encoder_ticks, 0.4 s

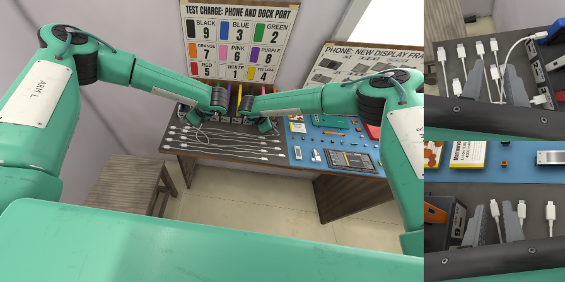R joints 89 13 -124 78 -109 94 -31, 657 -206 41, 14 -70 -70, -98 -20 0, 22. L joints 96 19 -119 98 -112 100 -30, 604 187 119, 25 65 -71, 93 -36 0, 27. Torso joints 652. Base. Camera 130 10 633, 58 8 -81, 14 -99 0
3061,2199,634,2932,802,3115,1691,22,3141,2267,689,3164,779,3189,1705,27,652,0,0,2048

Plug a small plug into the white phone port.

3067,2209,621,2962,771,3089,1671,22,3142,2268,689,3165,778,3188,1705,27,652,0,0,2048
